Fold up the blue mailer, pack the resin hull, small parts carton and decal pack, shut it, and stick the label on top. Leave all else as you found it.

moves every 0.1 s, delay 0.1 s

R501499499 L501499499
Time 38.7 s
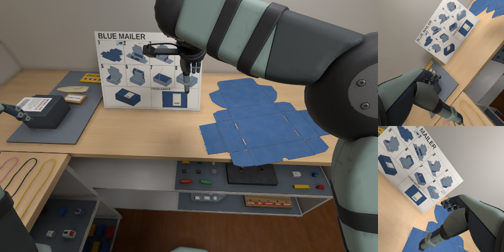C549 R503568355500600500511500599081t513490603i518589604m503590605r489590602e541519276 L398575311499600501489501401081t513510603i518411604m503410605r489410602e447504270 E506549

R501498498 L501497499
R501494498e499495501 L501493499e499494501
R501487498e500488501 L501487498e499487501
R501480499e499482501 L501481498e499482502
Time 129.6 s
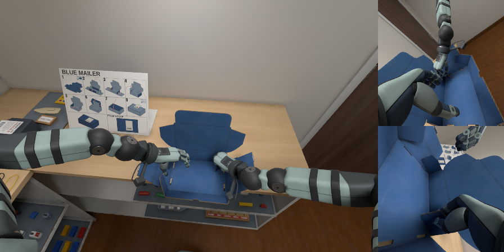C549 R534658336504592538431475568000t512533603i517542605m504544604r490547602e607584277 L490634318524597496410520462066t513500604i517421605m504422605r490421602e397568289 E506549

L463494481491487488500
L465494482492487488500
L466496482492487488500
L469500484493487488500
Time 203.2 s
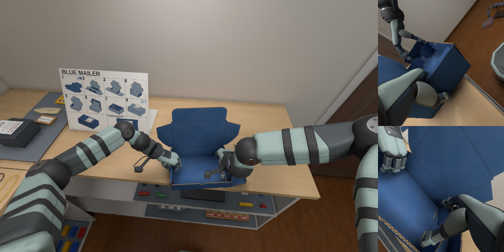C549 R533648328499600499497501600078t512494605i518584605m503584605r489585603e585557291 L485664334505600499400505507004t513469604i517452605m503453603r489454600e413600294 E506549

R507499506501497500500 Lt502479491i500511495m501508496r501503499
R514499512501494500500 Lt501484494i500508497m501506497r501502499
R518498514500493500500 Lt500487495i500506497m500505497
R517499512500493500500 Lt500489496i500504498m500504497r500501500
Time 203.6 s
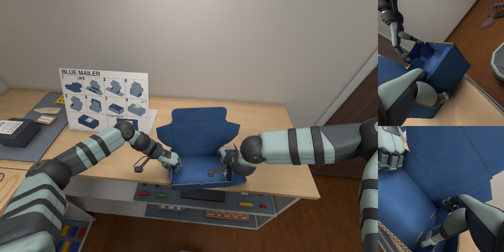C549 R536648331500600500493500600078t512494605i518584605m503584605r489585603e590557289 L485664334505600499400505507004t513469604i517452605m504453603r490454600e414600294 E506549

R515500508 Lt500491497i500504499m500504498
R511501504500498500500 Lt500493498i500504499m500503499
R506501501 Lt500494498m500503499
Li500503499m500502499
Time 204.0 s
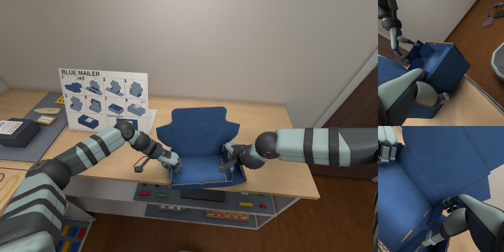C549 R542648335500600499486501599078t512494605i518584605m503584605r489585603e595558286 L485664334504600499400505507005t513470604i518451605m504452603r490454601e413600294 E506549

hold
Lt499494498r501500500
Lt499495498
R500503499
R501506499 Lt499494498
R501507499 Lm500502500r499500500
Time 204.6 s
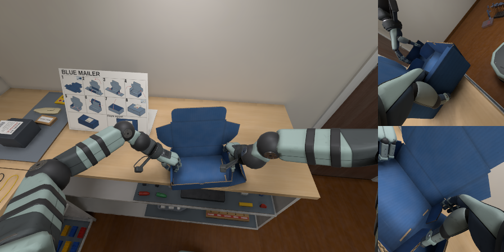C549 R542649335500600499486501599078t512494605i518584605m503584605r489585603e596558286 L485664334505600499400505507006t513470604i518451605m504452603r490454601e413600294 E506549

R501507498
hold
Rm500501501 Lt500494499r500499501
R500506498t501500500m500501501
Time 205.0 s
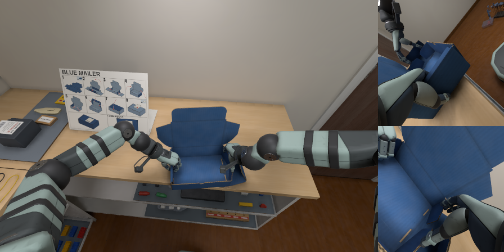C549 R543650336500600501487499599077t512494605i518584605m503584604r489585603e596559286 L485664334505600500400505507006t512470604i518451605m504452604r489454601e413600295 E506549

hold
Rm500502501
hold
Rt501502500i500498500m500497501
R499506498t500505500i500495500m500494501r500496500
R498507497r500492500
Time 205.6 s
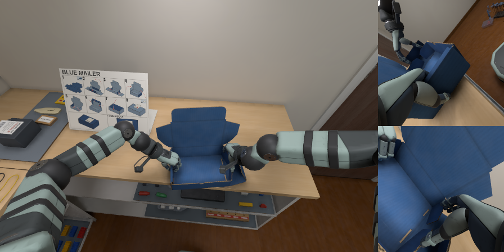C549 R542650336500600501487499599077t512494604i518584605m503583604r489585603e596560287 L485664334505600500400505507006t512470604i518451605m504452604r490452602e413600295 E506549

R497507497t500506500i500495500m500494501r500496500
R497506497t501507501i500495500m500494501r500496500
R497506497t501507501r500496500
R497506497t501509501
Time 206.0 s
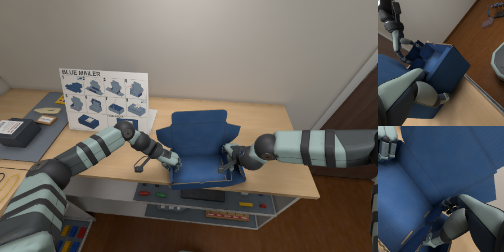C549 R541650336500600501486499599068t512497604i518577605m503578605r489579603e595560287 L485664334505600499400505507006t513470604i518451605m504452604r490452602e413600295 E506549

R498506497t502522500i499490500m501494500
Rt503533496i499483499m501491499
Rt502527497i499486499
Rt501511498i500497500m500497500
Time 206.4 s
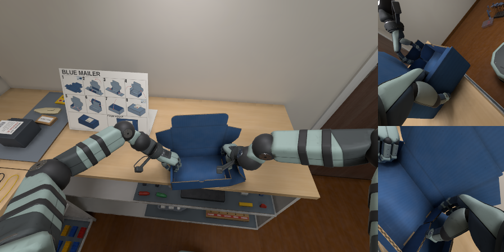C549 R540651336500600500486500599044t512513605i517567605m503573604r489575603e594560288 L485664334505600500400505507006t513470604i518451605m504452604r490452602e413600295 E506549

Rt499483502i501509501m500500502r500495500
Rt499477502i501513500m500505502r500499500
Rt499480501i500511500m500508503r500501500
Rm500509503
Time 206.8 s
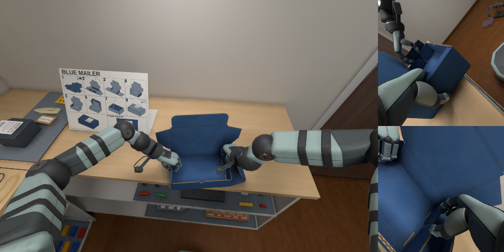C549 R540651336500600500486500599042t513514605i518569606m504569604r489573603e594560288 L485664334505600500400505507006t513470604i518451605m504452604r490452602e413600294 E506549

R500500500500500500500t500495500i500503500m500509502
R500500500m500510502
Rm500509501
hold
